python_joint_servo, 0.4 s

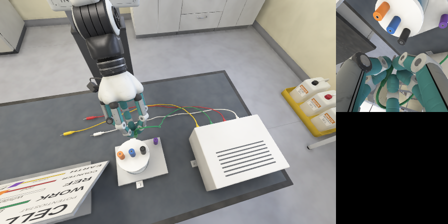R joints -11 31 116 18 -3 -94, 669 109 1063, 58 9 -81, 3 99 13, 14, tips 0 -15 147, 14 -4 146, 8 12 146, -8 13 146, -15 -6 147. Torso joints 835. Base. Camera 853 133 1444, -48 18 -86, 25 97 6
arm.servo_j([-0.184, 0.540, 2.024, 0.317, -0.060, -1.637])
arm.gripper.move(0.014)
arm.move_thumb(0.000, -0.015, 0.147)
arm.move_index(0.014, -0.004, 0.146)
arm.move_middle(0.008, 0.012, 0.146)
arm.move_ring(-0.008, 0.013, 0.146)
arm.move_little(-0.015, -0.006, 0.147)
torso.move(0.835)
base.move(0.000, 0.000, 0.000)

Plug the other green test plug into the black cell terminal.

arm.servo_j([-0.211, 0.579, 2.015, 0.474, -0.149, -1.689])
arm.gripper.move(0.012)
arm.move_thumb(0.000, -0.015, 0.146)
arm.move_index(0.014, -0.004, 0.147)
arm.move_middle(0.009, 0.012, 0.147)
arm.move_ring(-0.012, -0.002, 0.140)
arm.move_little(-0.007, 0.009, 0.140)
